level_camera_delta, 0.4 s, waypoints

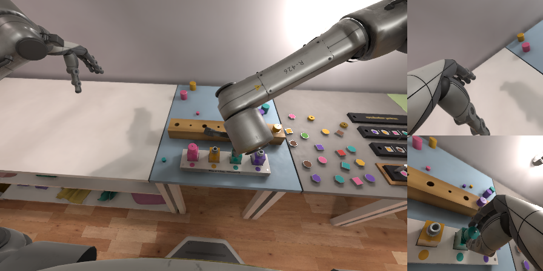R 118 447 312, -1 100 -1, 42 1 91, 21, tips 15 31 134, 26 68 136, 7 68 135, -11 46 60. L -396 304 508, 0 100 0, -7 0 -100, 104, tips 9 10 133, 25 -112 135, 6 -113 135, -11 -113 131. Base. Camera 539, 0 77 64, 100 0 0

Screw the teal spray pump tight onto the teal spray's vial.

R499501500500613499485t501522493i498488496m499492496r500500500 L500500500500500500500
